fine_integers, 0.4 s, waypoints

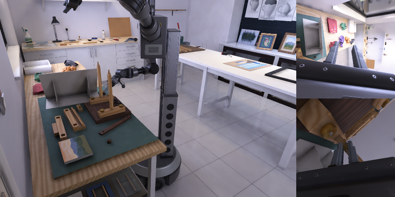R 408 74 120, 62 61 -50, -37 78 51, 13. L 551 281 718, 60 -62 -50, 1 -63 78, 34. Base. Camera 218 1499 736, -10 -90 -43, -99 10 1
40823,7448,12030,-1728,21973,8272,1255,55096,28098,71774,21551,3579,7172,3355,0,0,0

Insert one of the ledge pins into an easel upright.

41212,7553,12038,-1725,21977,8270,6,55121,28116,71766,21551,3581,7170,3355,2,0,-1
